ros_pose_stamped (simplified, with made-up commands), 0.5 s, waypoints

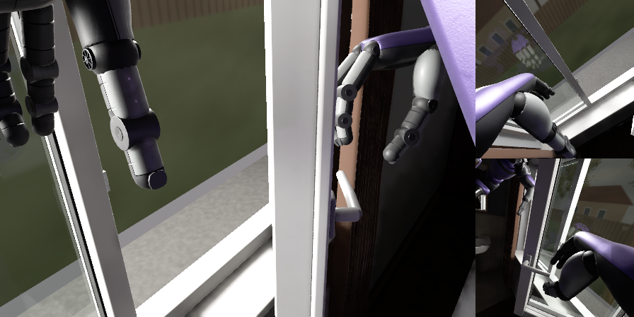R 429 -360 1377, 4 54 -84, 77 52 37, 61, tips 26 39 218, 36 125 219, 7 125 219, -22 126 213, -49 129 191. L 558 66 1509, 0 0 -100, -100 0 0, 168, tips 26 19 216, 37 -182 218, 7 -183 219, -22 -184 213, -49 -181 180. Camera 207 243 1657, 58 -68 -45, -78 -62 -6
right_pose: {position: {x: 0.4290, y: -0.3596, z: 1.3765}, orientation: {x: -0.414, y: -0.866, z: -0.262, w: 0.100}}
right_gripper: {position: 0.0606}
right_thumb: {thumb_x: 0.0264, thumb_y: 0.0386, thumb_z: 0.2178}
right_index: {index_x: 0.0364, index_y: 0.1252, index_z: 0.2193}
right_middle: {middle_x: 0.0072, middle_y: 0.1255, middle_z: 0.2190}
right_ring: {ring_x: -0.0217, ring_y: 0.1264, ring_z: 0.2128}
right_little: {little_x: -0.0487, little_y: 0.1292, little_z: 0.1913}
left_pose: {position: {x: 0.5583, y: 0.0660, z: 1.5095}, orientation: {x: 0.707, y: -0.707, z: -0.001, w: 0.000}}
left_gripper: {position: 0.1680}
left_thumb: {thumb_x: 0.0264, thumb_y: 0.0186, thumb_z: 0.2162}
left_index: {index_x: 0.0368, index_y: -0.1824, index_z: 0.2183}
left_middle: {middle_x: 0.0070, middle_y: -0.1830, middle_z: 0.2192}
left_ring: {ring_x: -0.0219, ring_y: -0.1840, ring_z: 0.2127}
left_little: {little_x: -0.0490, little_y: -0.1808, little_z: 0.1800}

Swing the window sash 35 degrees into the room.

right_pose: {position: {x: 0.4086, y: -0.3857, z: 1.3970}, orientation: {x: -0.410, y: -0.870, z: -0.253, w: 0.104}}
right_gripper: {position: 0.0609}
right_thumb: {thumb_x: 0.0262, thumb_y: 0.0380, thumb_z: 0.2180}
right_index: {index_x: 0.0363, index_y: 0.1250, index_z: 0.2193}
right_little: {little_x: -0.0486, little_y: 0.1294, little_z: 0.1913}
left_pose: {position: {x: 0.5583, y: 0.0661, z: 1.5099}, orientation: {x: 0.708, y: -0.707, z: -0.001, w: -0.001}}
